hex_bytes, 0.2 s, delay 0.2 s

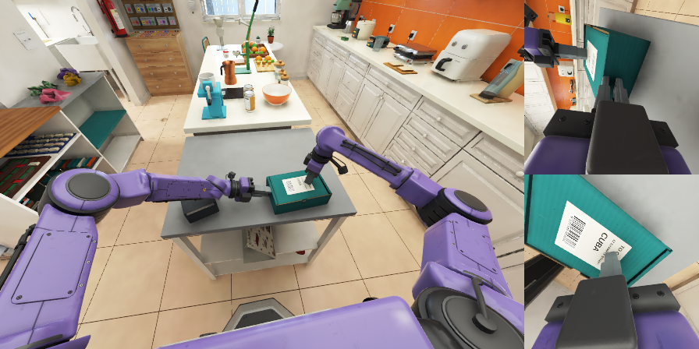R 189 550 452, -13 99 -3, 53 9 84, 0. L 18 572 414, 90 39 20, -38 92 -8, 11. Base. Head -10 49. Camera 1497, 0 75 66, 100 0 0

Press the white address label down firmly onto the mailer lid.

8F77128357FF803812FFF800800800800800800E3D800800800800800
